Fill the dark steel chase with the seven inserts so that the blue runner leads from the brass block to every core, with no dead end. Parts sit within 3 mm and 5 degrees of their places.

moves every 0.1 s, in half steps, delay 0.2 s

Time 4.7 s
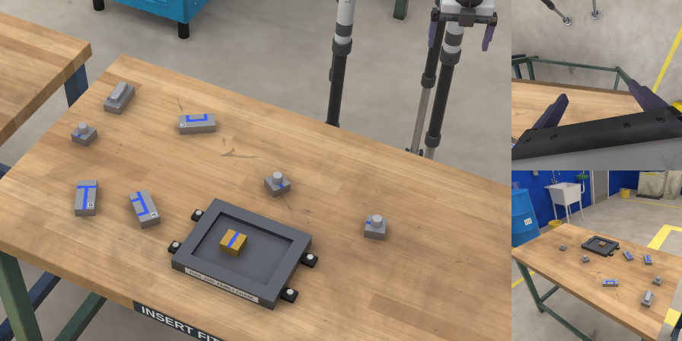C547 R615802635500600499599500489110e682762692

hold
B503499496
B511496486
B523491471
B534485457
B544480444
B551477435
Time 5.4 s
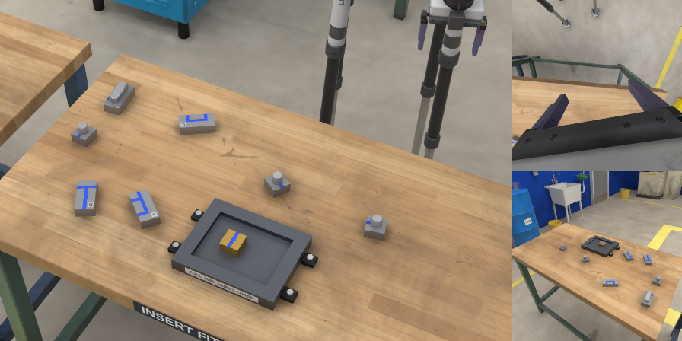C547 R605801630500600499599500484110e678762686

B557474428
B559473424
B560472423
B557473426
B553476432
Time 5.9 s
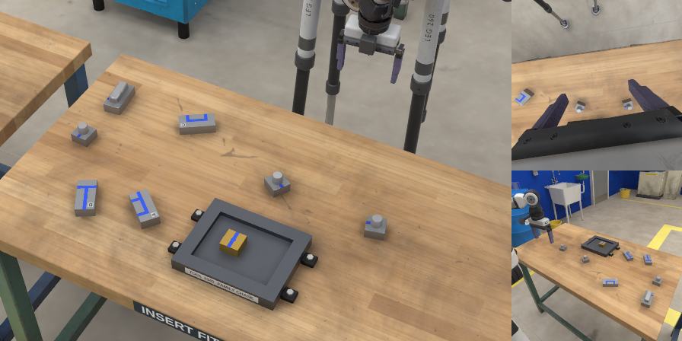C547 R561802611500600499593500463110e641762649

B546479440
B537484451
B527488465
B515494480
hold
